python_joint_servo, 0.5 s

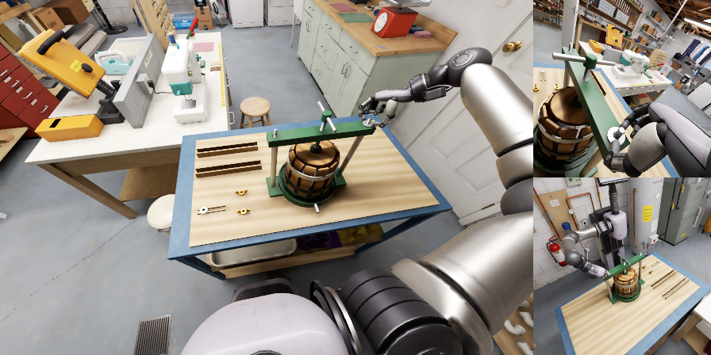R joints 134 73 52 70 -45 -79 -30, 485 -373 1146, -18 30 -94, 87 49 -1, 12, tips 15 22 91, 14 55 93, 5 38 54, -9 36 48. Torso joints 827. Base. Head -10 56. Camera 121 -15 1488, 55 -10 -83, -17 -98 0
arm.servo_j([2.345, 1.280, 0.912, 1.224, -0.786, -1.376, -0.523])
arm.gripper.move(0.012)
arm.move_thumb(0.015, 0.022, 0.091)
arm.move_index(0.014, 0.055, 0.093)
arm.move_middle(0.005, 0.038, 0.054)
arm.move_ring(-0.009, 0.036, 0.048)
torso.move(0.827)
base.move(0.000, 0.000, 0.000)
head.move(-0.174, 0.973)

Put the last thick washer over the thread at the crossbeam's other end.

arm.gripper.move(0.024)
arm.move_thumb(0.013, 0.014, 0.091)
arm.move_index(0.014, 0.064, 0.092)
arm.move_middle(0.005, 0.038, 0.059)
arm.move_ring(-0.009, 0.035, 0.053)
head.move(-0.175, 0.973)
